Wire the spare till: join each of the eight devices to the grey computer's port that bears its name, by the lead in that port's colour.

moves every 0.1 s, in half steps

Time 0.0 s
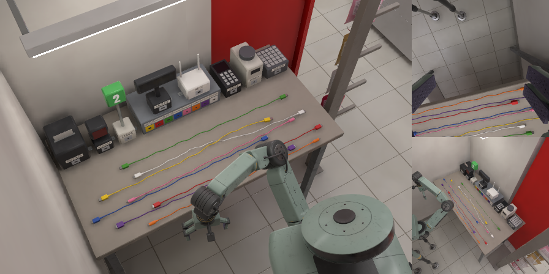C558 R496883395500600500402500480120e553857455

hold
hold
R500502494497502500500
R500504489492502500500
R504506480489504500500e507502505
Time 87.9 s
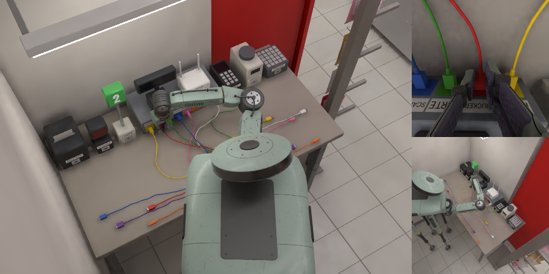C558 R447932537490598517413500451015e542883533

hold
R503500497499500499510
hold
hold
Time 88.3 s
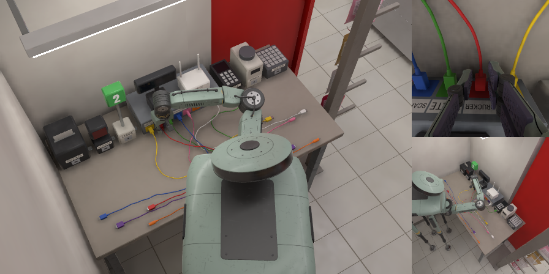C558 R448932537491598516413500451026e542883533

R500500500
R500496500
R503480492
R509462483500502500500
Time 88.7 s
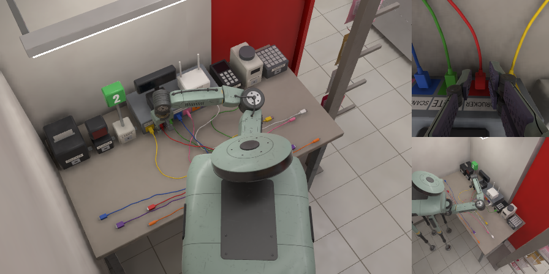C558 R448929535491598516413500451025e543882533

R518446464500510500500
R529444449500520500509
R545454439500528500500e532458479
R563472444500534500500e546462473
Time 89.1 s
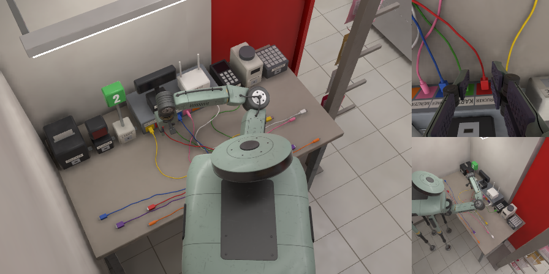C558 R455919525493598518406500465035e546875529

R582486456500536500500e565476473
R596494471499536499500e582488471
R608500482499538499500e593498465
R609504489499536499500e599506460
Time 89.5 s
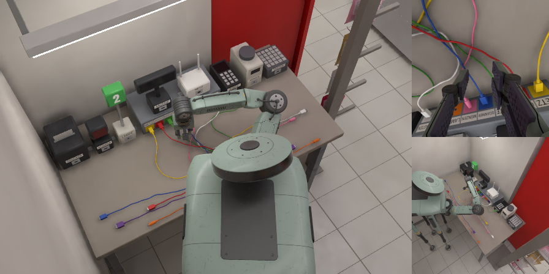C558 R475918520498598520401500490034e562872523

R611506493499536499500e600508451
R615506492499536499500
R612506492499534499500
R609506491499534499500
